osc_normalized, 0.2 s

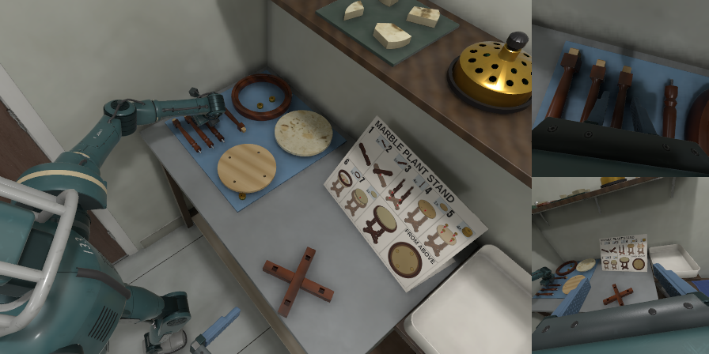R 407 -175 442, 78 55 -29, 58 -82 1, 110. L 372 709 26, -22 52 -82, 91 41 1, 38. Base. Camera 395 -286 1073, 12 54 -83, 98 -22 -1

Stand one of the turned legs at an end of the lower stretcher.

[0.000, 0.000, 0.000, 0.000, 0.000, 0.000, -1.00, -0.001, 0.000, -0.003, 0.000, 0.000, 0.000, 0.99, 0.000, 0.000, 0.000]
